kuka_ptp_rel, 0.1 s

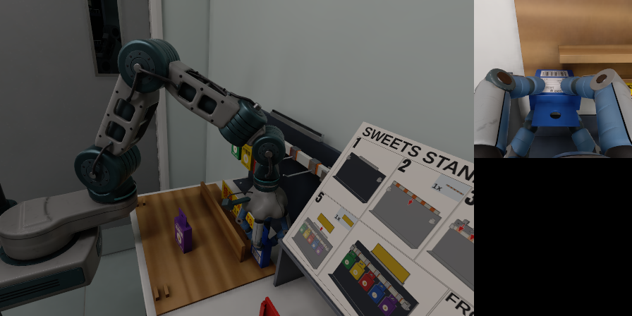R joints -8 43 20 107 -3 50 -75, 551 -190 925, 7 0 -100, 73 68 5, 36, tips 0 -27 156, 27 0 156, 0 28 156, -27 0 157. Torso joints 581. Base. Camera 223 -620 1400, 43 79 -43, 89 -45 7

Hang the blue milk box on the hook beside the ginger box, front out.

PTP_REL {A1 0.04, A2 1.34, A3 -2.28, A4 1.82, A5 -1.84, A6 -1.08, A7 0.06}
GRIP(21.3)
